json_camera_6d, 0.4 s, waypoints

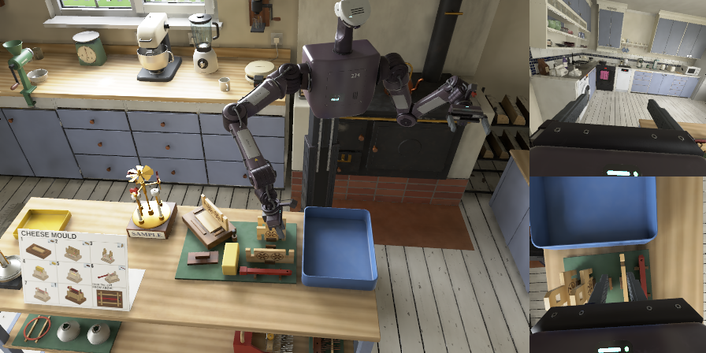R 66 213 1616, 30 73 62, -8 66 -75, 34. L 751 -172 1517, -13 71 -70, -99 -10 9, 110. Base. Camera 1409, -2 -75 -66
{"right": {"position": [0.066, 0.213, 1.616], "rotation": [0.951, -0.176, -0.253, -0.076, 0.662, -0.746], "gripper": 0.034}, "left": {"position": [0.751, -0.172, 1.517], "rotation": [0.005, -0.701, -0.713, -0.991, -0.097, 0.089], "gripper": 0.110}, "base": [0.000, 0.000, 0.000]}

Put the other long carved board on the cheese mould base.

{"right": {"position": [0.018, 0.275, 1.656], "rotation": [0.998, 0.020, -0.059, -0.057, 0.659, -0.750], "gripper": 0.034}, "left": {"position": [0.751, -0.172, 1.518], "rotation": [0.003, -0.702, -0.712, -0.991, -0.097, 0.091], "gripper": 0.110}, "base": [0.000, 0.000, 0.000]}
